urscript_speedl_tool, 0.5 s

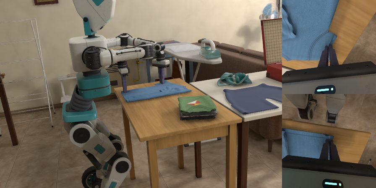R -162 568 1838, 0 100 1, -24 -1 97, 6. L 103 568 1971, 0 100 0, -71 0 70, 6. Base. Camera 582, -3 31 95, 100 9 0

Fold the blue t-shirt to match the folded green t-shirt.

speedl(in_tool([0.000, -0.001, 0.000, 0.01, 0.01, 0.00]), a=5) # right
rq_move(254) # right
speedl(in_tool([0.000, -0.001, 0.000, 0.00, 0.00, 0.00]), a=5) # left
rq_move(253) # left
set_base([0.000, 0.000, 0.000])
